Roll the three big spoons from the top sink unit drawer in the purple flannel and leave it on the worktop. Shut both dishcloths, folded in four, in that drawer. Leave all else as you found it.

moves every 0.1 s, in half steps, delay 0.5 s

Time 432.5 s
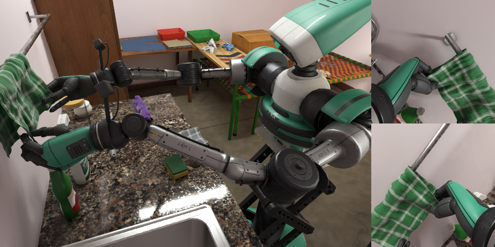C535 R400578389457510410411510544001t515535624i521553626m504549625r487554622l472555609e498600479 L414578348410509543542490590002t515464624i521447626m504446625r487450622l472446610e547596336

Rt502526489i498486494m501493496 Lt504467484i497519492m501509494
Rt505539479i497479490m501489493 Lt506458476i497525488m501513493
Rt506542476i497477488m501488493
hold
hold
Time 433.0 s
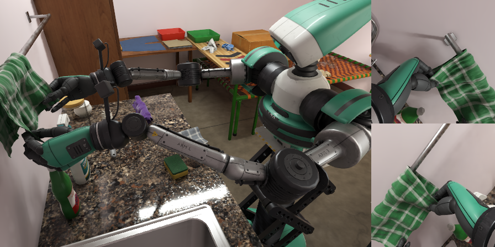C535 R400578389457510410411510544000t515537626i522550625m504548626r487547622l473549609e498600479 L414578348410509543542490590000t515462626i522449626m504451627r487453621l472451610e547596336

hold
hold
hold
hold
hold
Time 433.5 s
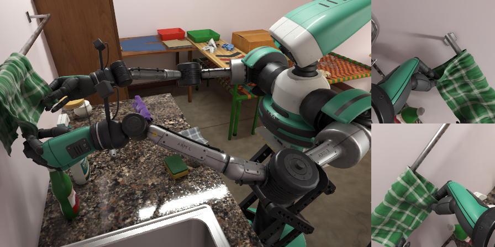C535 R400578389457510410411510544000t515542625i521549625m506548626r487547622l473549609e498600479 L414578348410509543542490590000t515460625i522449626m506452625r487453621l472451610e547596336

hold
R516484508501500494500 L518484505503502495500
R533468514504500488500 L537470512504502488500
R544456520505500487500 L549460514505500487500
R545456518505500487500 L548458515505500487500e520472479
R541458516505500485500 L543458513505500485500e517464484
R538458514506500483500 L538458513505502482500
R537460516507500481500 L538460513505502480500
R535458515506498483500e504464506 L537458512506500483500
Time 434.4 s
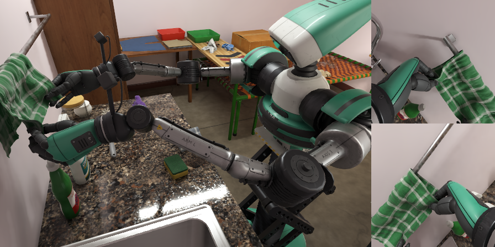C535 R403576390458513410411513544000t515542625i521549625m505548626r487547622l473549609e497599481 L417575349411512544543487590000t515460625i522449626m506452625r487453621l472451610e549595334

R522472509e503474504 L523472507504500488500
R510488503502500496500e502488501 L509488504
Rm500487492
hold
Rt506538478
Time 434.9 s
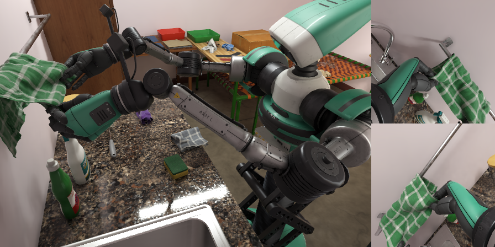C535 R415564395461524411414525545000t515542625i521549625m505549626r487547622l473549609e498592485 L430564353414524545540476588000t515460625i522449626m506453625r487453621l472451610e553587330

Ri497477488
hold
hold
hold
hold
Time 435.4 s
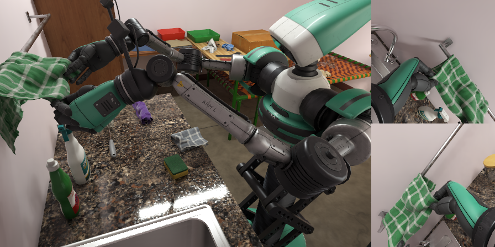C535 R417562395462526411415527545000t513543624i521549625m503549626r487547622l473549609e498588485 L431562353415527545539474588000t515460625i522449626m506453625r487453621l472451610e553584330

hold
hold
hold
R523480507502500496500 L524480505502500496500
R546462516504500493500 L547460513504500493500
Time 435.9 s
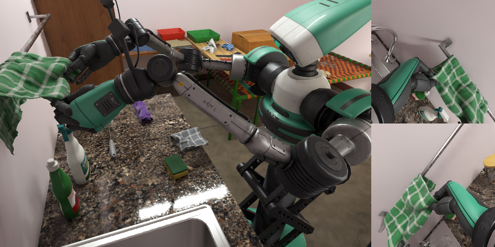C535 R417562395462526411415527545000t513543624i521549625m503548626r487547622l473549609e498588485 L432562354415527545539474588000t515460625i522449626m506453625r487453621l472451610e553584330

R559450521504500491500 L561448517504500491500
R561452522504500491500 L560452519504500488500
R559458521504500491500 L560460519503500490500
R557470520503500490500e504478518 L559470521503500490500
R561484522502500492500e505488530 L562484520504500493500
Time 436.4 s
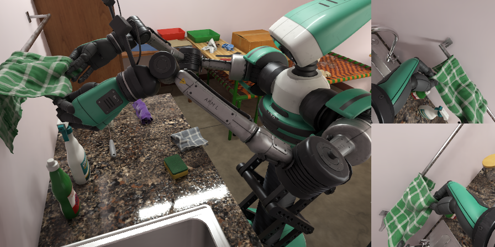C535 R420560396462528412415528545000t513543624i521549625m503548626r487547622l473549609e498588486 L434559354415528546538472588000t515460625i522449626m506453625r487453621l472451610e554583330

R566498524504500493500e505496534 L567496523503500495500e528496476
R570502526503498495500 L571502524501500494500e530496475
R571502527503498495500 L571502524501500494500e530498477
R570504526503500495500 L571502524503502495500e526500479
R566506524504500493500 L566506524504502493500
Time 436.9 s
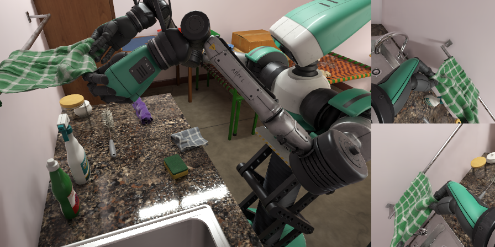C535 R435549402464533413418533546000t514543624i521549625m503548626r487547622l473549609e499582489 L450549359418533546535466587000t515459625i522449626m506453625r487453621l472451610e558578327

R551524519505500487500 L552526517505500487500
R531548513507500481500 L533548510505500480500
R519564507507498477500 L519562507507500477500
R514570507508498475500 L515568505510502476500
R514570507511500474500 L515570505510502476500
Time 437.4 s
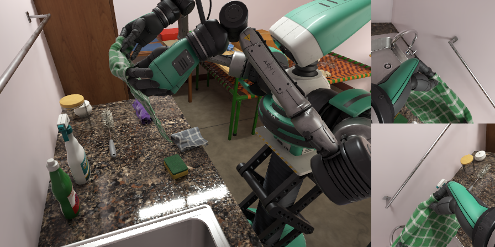C535 R454550408466536413419536547000t514543624i521549625m503548626r487547622l473549609e501582498 L469550365419536547534463586000t515460625i522449626m506453625r487453621l472451610e565577321

R517568506510500476500 L520570505508500475500e504518491
R521568508509500478500 L521568506507500477500e509514491
R520568510508500479500e502522514 L521566506506500479500
R521566508508500479500e504516515 L521566508505500480500
R521568508508500479500 L521570508505500480500
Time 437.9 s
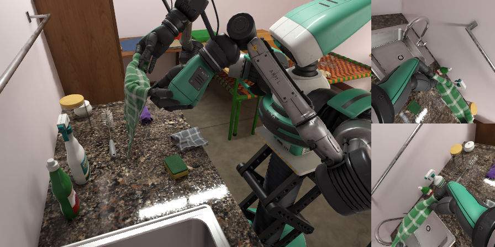C535 R461563411473545415426546549000t513543624i521549625m503548626r487547622l473549609e501586502 L477562368426546549527453584000t515459625i522449626m506453625r487453621l472451610e567581319

R522568509507500481500 L521568506507500481500
R521564508506500483500 L521564506506500483500
R513538505504498488500 L513538505504500488500
R504514502
R499500502501500498500 L500500500
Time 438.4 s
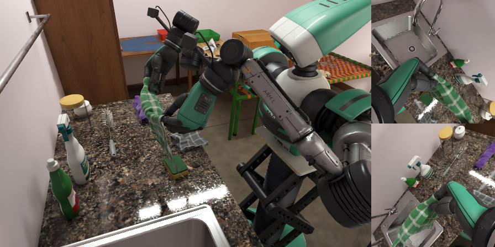C535 R467583413484557419437557553000t513543624i521549625m503548626r487547622l473549609e501592504 L483583370437557553516443581000t515459625i522449626m506454625r487453621l472451610e569586316

hold
R502498501
hold
hold
hold
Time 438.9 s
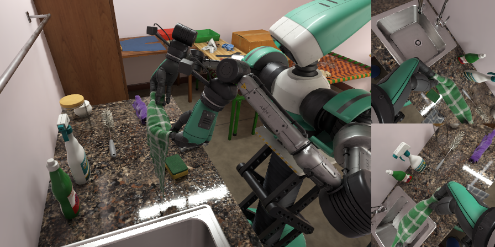C535 R471594415490561421443561555000t513543624i521549625m503549626r487547622l473549609e502597507 L486594371443561555510439578000t515459625i522449626m506454625r487453621l472451610e570591315

hold
B499498500
B498494500
L502498501 B496489500
B495484500
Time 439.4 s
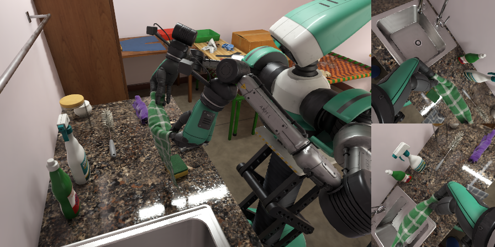C535 R471594415490561422443561555000t513543624i521549625m503549626r487547622l473549609e502596507 L486594371443561555510439578000t515459625i522449626m506454625r487453621l472451610e570591315

B493479500
B492475500
B491471500
B490467501
B488464501
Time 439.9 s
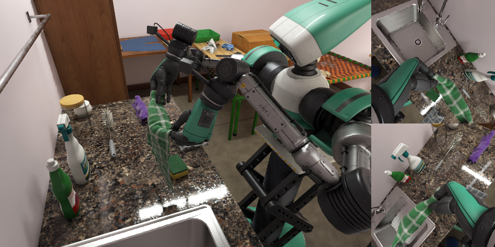C535 R471594417490561422443561555000t513543624i521549625m503549626r487547622l473549609e502596509 L486594374443561555510439578000t515459625i522449626m506454625r487453621l472451610e570591317

B487460500
B486457500
B485454500
B484452501
B484449500
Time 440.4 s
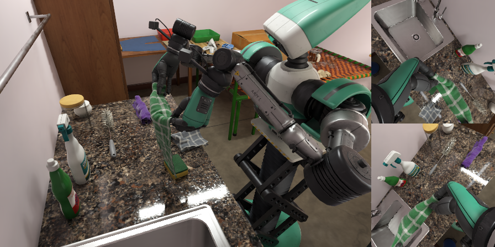C535 R470594433490561422443561555000t513543624i521549625m503549626r487547622l473549609e501596524 L486594389443561555510439578000t515459625i522449626m506454625r487453621l472451610e570591332

B484447500
B483446500
B482446501
B482445501
B482445501
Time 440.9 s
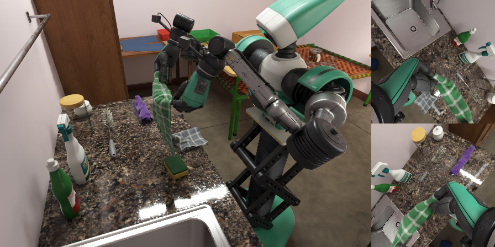C535 R470594458490561421443561555000t513543624i521549625m503549626r487547622l473549609e501596548 L485594415443561555510439578000t515459625i522449626m506454625r487453621l472451610e569591356

B483445500
B483446500
B483447500
B483449501
B484451501
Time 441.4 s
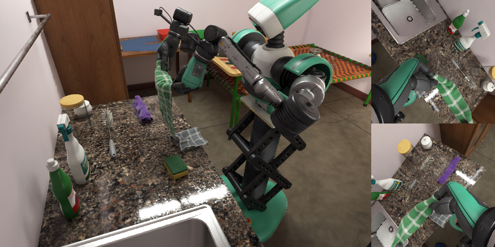C535 R469594488490561421443561555000t513543624i521549625m503549626r487547622l473549609e500596577 L484594445443561555510439578000t515459625i522449626m506454625r487453621l472451610e568591386

B485454500
B486457500
B487459500
B488462501
B489466500
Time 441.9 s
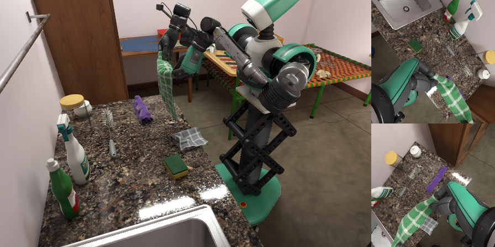C535 R468594518491561421443561554000t513543624i521549625m503549626r487547622l473549609e498596607 L483594474443561555509439579000t515459625i522449626m506454625r487453621l472451610e568591415

B491471500
B492475500
B493479501
B495484500
B497488500
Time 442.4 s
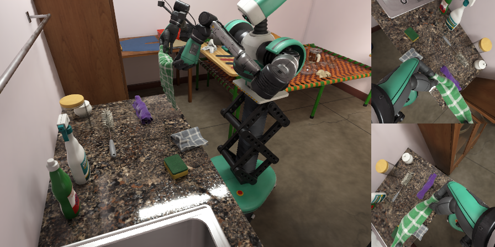C535 R467594540491561421443561554000t513543624i521549625m503549626r487547622l473549609e498596631 L483594497442561554509439579000t515459625i522449626m506454625r487453621l472451610e567591439

B498493500
hold
hold
hold
hold
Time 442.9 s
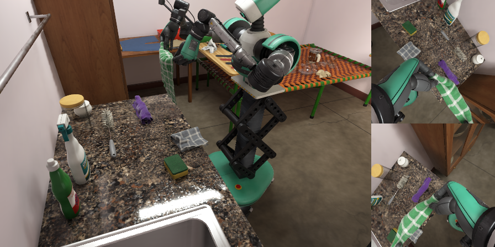C535 R467594553491561421443561554000t513543624i521549625m503549626r487547622l473549609e497596644 L482594509442561554509439579000t515459625i522449626m506454625r487453621l472451610e567591452

hold
hold
hold
hold
hold
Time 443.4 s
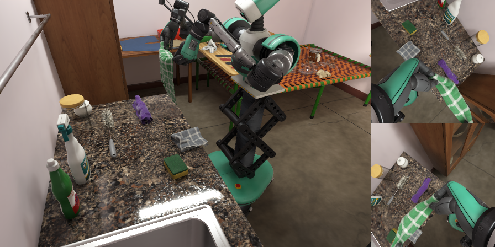C535 R467594553491561421443561554000t513543624i521549625m503549626r487547622l473549609e497596645 L482594510442561554509439578000t515459625i522449626m506454625r487453621l472451610e567591454

hold
hold
hold
hold
hold
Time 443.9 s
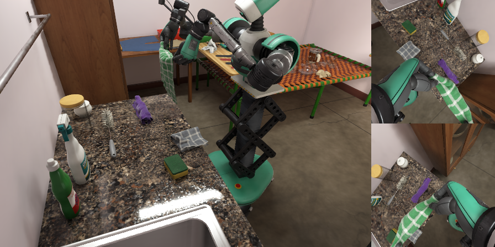C535 R467594553491561421443561554000t513543624i521549625m503549626r487547622l473549609e497596646 L482594510442561554509439578000t515459625i522449626m506454625r487453621l472451610e567591454

hold
R514510507 L514510507
R529522514499500502500 L526522515499500502500
R535528520 L533528519
R535528520 L535528520499502502500
R534528517499500502500 L533528519
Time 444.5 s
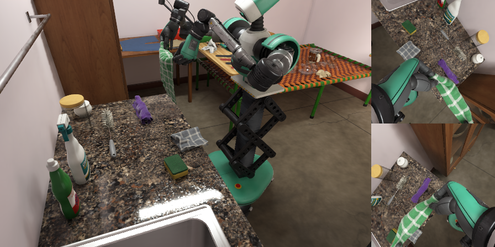C535 R467594553491561421443561554000t513543624i521549625m503549626r487547622l473549609e497596645 L482594510442561554509439578000t515459625i522449626m506454625r487453621l472451610e567591454

R534528517 L531530518499502502500
R534528517 L531528518
R531528518500502500500 L533528519
R528530516 L528530516
R523532512 L523534512
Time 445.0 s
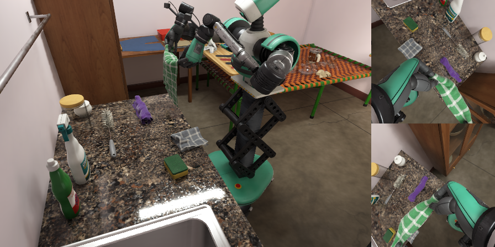C535 R473599557490561421442561554000t513543624i521549625m503549626r487547622l473549609e499599651 L488599513442560554510439579000t515459625i522449626m506454625r487453621l472451610e570593452

R514538507 L514540507
R507544504 L507544504
R504546502501500498500 L504546502501502498500
R504546502502500496500 L504544500502500496500e513510496
R504546502 L504544500
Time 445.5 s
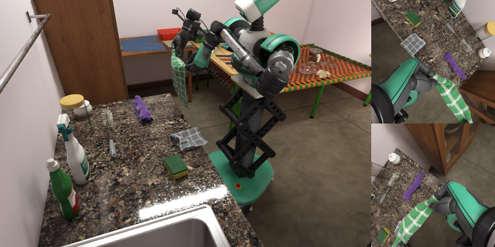C535 R481607561488560421442560555000t513543624i521549625m503549626r487547622l473549609e503603658 L496607518441560554512440579000t515459625i522449626m506454625r487453621l472451610e573596450

R504544502501500498500 L502544501501500498500
R498538499 L496540500
R487530495501500498500 L487528495
R471516490501500498500e496500496 L474516489499500497500
R462506487 L462506486
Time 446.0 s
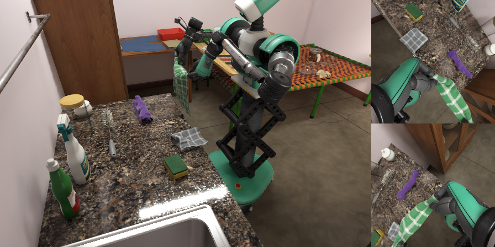C535 R484618562489561421443561555000t513543624i521549625m503549626r487547622l473549609e506607663 L499619519443560555511439578000t515459625i522449626m506454625r487453621l472451610e577601449

R456500485 L456502485500500500500
R456502485 L456502485
R458508486 L459508484500500500500
R461514485500500500500 L461514485
R462520486501500498500 L462520486501500498500
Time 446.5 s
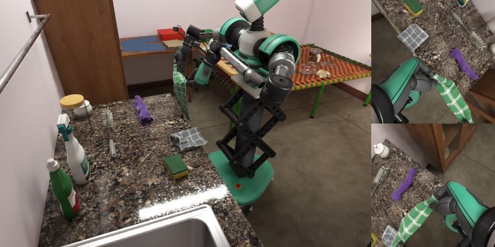C535 R481627561490561422443561555000t513543624i521549625m503549626r487547622l473549609e508609664 L496627518443561555510439578000t515459625i522449626m506454625r487453621l472451610e577604449

R463522488 L463524488
R463524488501500498500 L464524486501500498500e487504507
R464524486501500498500 L464524486501498498500e485502508
R464524486502502496500 L464522486502498496500
R464526486 L464526486502500496500
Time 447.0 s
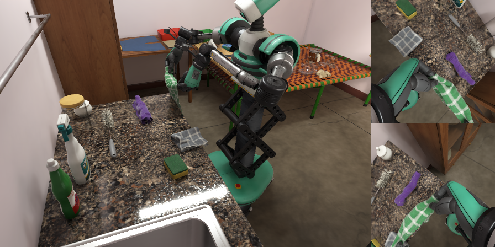C535 R470629557490561422444561555000t513543624i521549625m503549626r487547622l473549609e505611659 L485629514444561555510439578000t515459625i522449626m506454625r487453621l472451610e573605451

R465526489502500496500 L466526487502500496500
R467528490501500494500 L468530488500500496500
R468530488501500494500 L468530488501500494500
R468530488502500496500 L468530488503500495500
R468530488502500496500 L468530488502500496500
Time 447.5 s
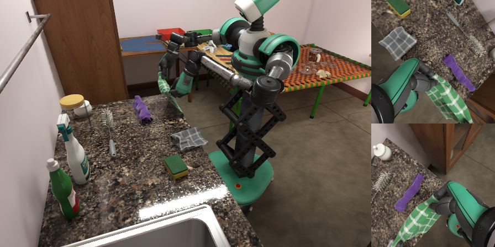C535 R460636554492563422445562556000t513543624i521549625m503549626r487547622l473549609e503614654 L475636511445562556508437578000t515459625i522449626m506454624r487453621l472451610e569607453

R470528489502500496500e492500480 L471528490502500496500
R483518494 L483518494
R494504499501502498500 L495506497
hold
hold
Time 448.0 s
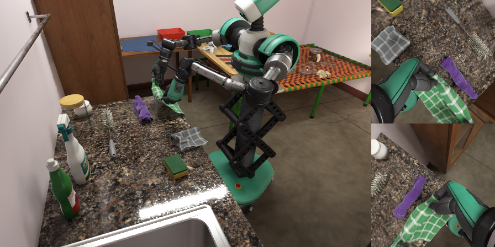C535 R451644550495564423448564557000t513543624i521549625m503549626r487547622l473549609e501616648 L466644508449564557505436577000t515459625i522449626m506454624r487453621l472451610e564610457

hold
hold
hold
hold
hold
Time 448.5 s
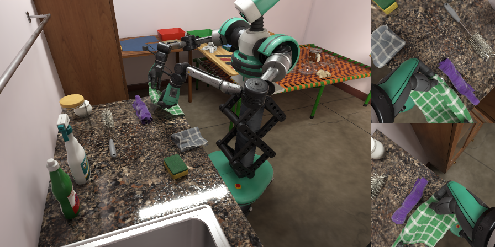C535 R447648549496565424450565558000t513543624i521549625m503549626r487547622l473549609e500616645 L462648506450564558504435576000t515459625i522449626m506454624r487453621l472451610e562611458

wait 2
R492498498 L492498498501500498500
R486496497 L486496497
R481496497501500498500 L482496495499498497500
R481496497 L482496495499498497500
R483496498501500498500 L483496498501500498500
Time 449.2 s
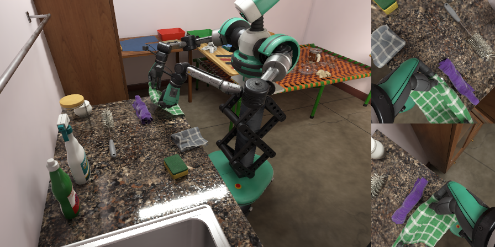C535 R447648549496565424450565558000t513543624i521549625m503549626r487547622l473549609e500616645 L462648506450564558504435576000t515459625i522449626m506454624r487453621l472451610e562611458

R484496496 L484496496501500498500
R484496496501500498500 L484496496501500498500
R484496496 L484496496501500498500e487490509
R489496499
hold
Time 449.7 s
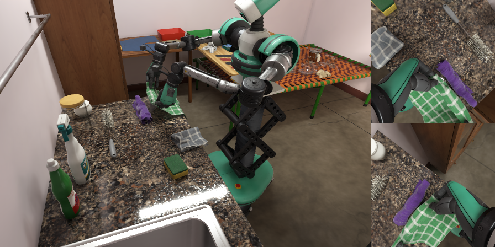C535 R444647549497565424450565558000t513543624i521549625m503549626r487547622l473549609e499616643 L459647506450565557503435576000t515459625i522449626m506454624r487453621l472451610e559611460

hold
hold
R510502507502500496500 L509502504500500496500
R518504513503500495500 L519504512501500494500
R521504515502500492500 L523502516504500493500
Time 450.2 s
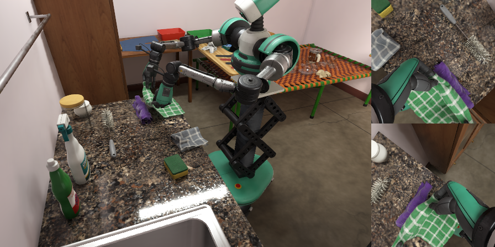C535 R440646548498565424451565558000t513543624i521549625m503549626r487547622l473549609e498615640 L455646505451566558502435576000t515459625i522449626m506454624r487453621l472451610e556609463

R521504517502500492500 L525502517504500493500
R521504515504500493500 L523502516501500494500
R521504515504500493500 L523504516501500494500
R520506514504500493500 L523506516504500493500
R520508514504500493500 L524506514504500493500
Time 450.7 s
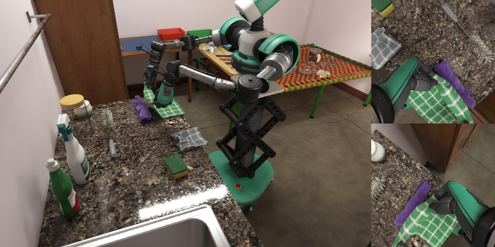C535 R442647549499566425453566559000t513543624i521549625m503549626r487547622l473549609e498615641 L457647506453566558500434575000t515459625i522449626m506454624r487453621l472451610e556610462

R520510514504498493500 L522508513502500492500
R521510513504498493500 L522510513502500492500
R521512513504500491500 L522512513502500492500
R521512513504502491500 L523512512502500492500
R519512512504500491500 L523512512502500492500
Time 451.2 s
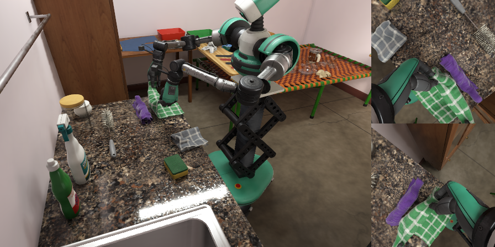C535 R447648553503568427457567560000t513543624i521549625m503549626r487547622l473549609e499616644 L463648510457568560496433574000t515459625i522449626m506454624r487453621l472451610e558610462

R519512512504500493500 L522512513503500490500
R519514512504500493500 L521512513501500489500e500496500
R519514512504500491500 L521512513500500491500t505461477
R517516511504500491500 L521514511502500492500
R518518509504500491500 L522518509503500490500
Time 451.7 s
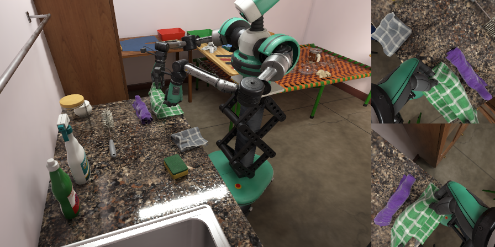C535 R452651556508570429461568562000t513543624i521549625m503550627r487547622l473549609e500616647 L469651514461569561492432573000t515459625i522449626m506455624r487453621l472451610e558612461

R519516507504500491500 L521516508503500490500
R518516509505500494500 L520516510502500492500
R518516509505500494500 L520518510500500491500
R518518509504500493500 L520518510501500489500
R516518508504500493500 L518518509503500490500
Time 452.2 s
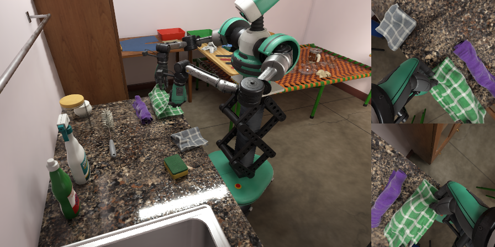C535 R458655559513572431467568565000t513544624i521549625m503550627r487547622l473549609e501617648 L475655517467572561486432572000t515459625i522449626m506455624r487453621l472451610e559612461

R516518508504500493500 L517520506502500492500
R517518506505500494500 L517520506500500491500
R515518505505500494500e499498502 L517518506500500491500
R510512503 L512512504
R502502501501500498500
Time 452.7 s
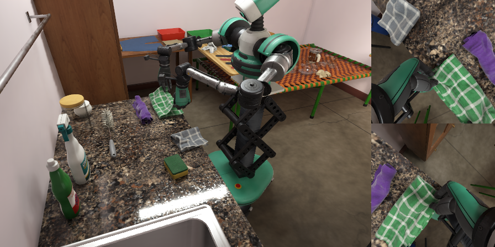C535 R462659561518573434471568568000t513544624i521549625m503551627r487547622l473549609e502619649 L480659519472573562480432571000t516459625i522449626m506455624r487453621l472451610e559614462

hold
hold
R502500501
hold
hold
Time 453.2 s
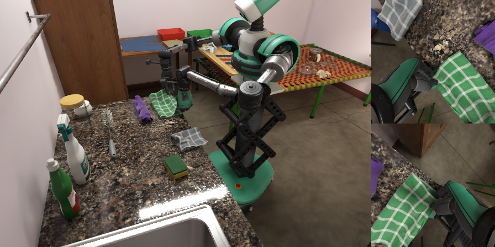C535 R466665563522574437475567570000t513544623i521550625m502551628r487547622l473549609e502619650 L485664521478575563475433570000t516459625i522449626m506455624r487453621l472451610e559616462

hold
hold
hold
hold
hold
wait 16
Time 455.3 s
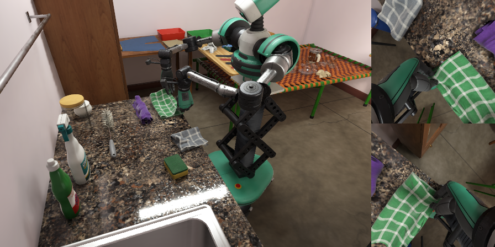C535 R467665563522574437475567570000t512545623i521550626m502551628r487547622l473549609e502619650 L485665521478575563475433570000t516459625i522449626m506455624r487453621l472451610e559616462

R504500502
R507500504
R509498504
R509498504
R509500504
R509500504
R509500504
R509502504
R508502502
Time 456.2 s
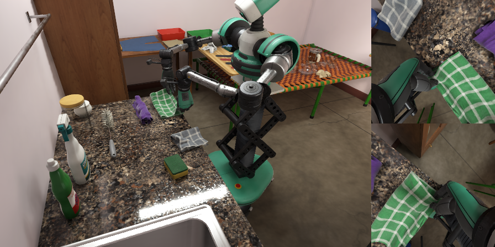C535 R468665564522574437475567570000t512545623i521550626m502551628r487547622l473549609e503619651 L485665521478575563475433570000t516459625i522449626m506455624r487453621l472451610e559616462

R506502501
R504500502
hold
hold
hold
